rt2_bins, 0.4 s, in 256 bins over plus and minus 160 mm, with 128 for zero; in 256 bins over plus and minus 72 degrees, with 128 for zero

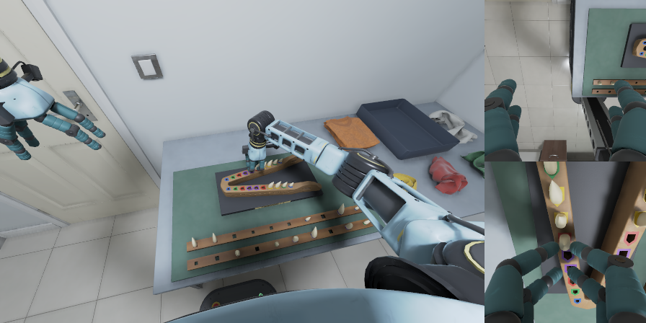R 553 -152 109, 0 7 -100, -100 0 0, 11, tips 19 -14 129, 19 13 130, -19 10 131, -19 -11 130. L 469 302 430, 0 0 -100, 0 -100 0, 112, tips 19 66 131, 19 -66 131, -19 -66 131, -19 66 131. Base. Head -12 52. Camera 128 -15 711, 60 -13 -79, -21 -98 0

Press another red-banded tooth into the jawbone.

0 93 147 157 128 128 101 207 128 126 129 128 131 129 128 134 128 128 122 128 128 128 128 128 128 128 0 128 128 128 128 128 128 128 128 128 128 128 128 128 128 128 128 128
